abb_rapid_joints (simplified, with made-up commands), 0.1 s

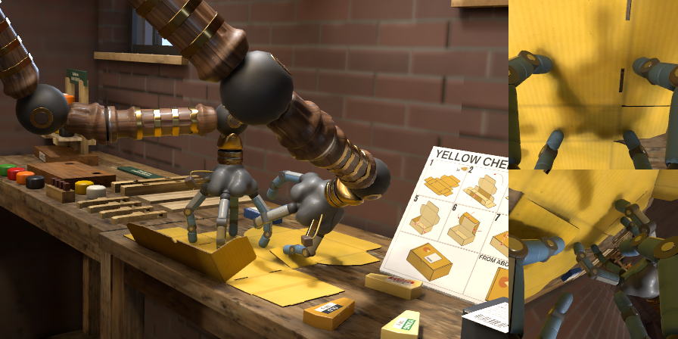R joints 34 48 -83 49 121 -64 -103, 740 -52 90, -2 88 -47, -2 47 88, 106, tips 0 -65 180, 60 0 179, 0 60 179, -60 0 179. L joints 9 27 -36 71 16 -93 -20, 699 90 20, 0 0 -100, -71 71 0, 146, tips 0 82 179, 85 0 178, 0 -83 179, -84 0 179. Torso joints 542. Base. Camera -274 -1224 452, 61 77 -16, 79 -62 4
T_ROB_R: MoveAbsJ [34.0,47.8,-83.0,48.9,120.6,-64.0,-102.6], v10, fine, tool0;
T_ROB_R: g_MoveTo 105.9;
T_ROB_R: Set_thumb [0.0,-65.5,179.9];
T_ROB_R: Set_index [60.0,0.0,178.9];
T_ROB_R: Set_middle [0.0,60.0,178.9];
T_ROB_R: Set_ring [-60.0,0.0,178.9];
T_ROB_L: MoveAbsJ [9.4,27.1,-36.3,71.4,15.6,-93.3,-20.0], v10, fine, tool0;
T_ROB_L: g_MoveTo 145.5;
T_ROB_L: Set_thumb [0.0,82.4,178.7];
T_ROB_L: Set_index [85.1,0.5,178.4];
T_ROB_L: Set_middle [0.2,-82.7,178.5];
T_ROB_L: Set_ring [-84.2,-0.1,178.9];
Set_torso [542.3];
Set_base [0.0,0.0,0.0];

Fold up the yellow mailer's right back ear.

T_ROB_R: MoveAbsJ [34.3,47.8,-83.3,49.8,119.9,-63.3,-101.4], v80, fine, tool0;
T_ROB_R: g_MoveTo 104.0;
T_ROB_R: Set_thumb [0.0,-62.8,178.8];
T_ROB_R: Set_index [60.2,0.0,179.2];
T_ROB_R: Set_middle [0.0,60.2,179.2];
T_ROB_R: Set_ring [-60.2,0.0,179.2];
T_ROB_L: MoveAbsJ [9.1,27.0,-36.5,69.5,15.6,-91.8,-20.4], v80, fine, tool0;
T_ROB_L: g_MoveTo 146.1;
T_ROB_L: Set_thumb [0.0,82.9,179.2];
T_ROB_L: Set_index [76.9,-0.5,180.3];
T_ROB_L: Set_middle [-0.5,-83.0,178.7];
T_ROB_L: Set_ring [-83.2,-2.1,179.9];
Set_torso [541.2];
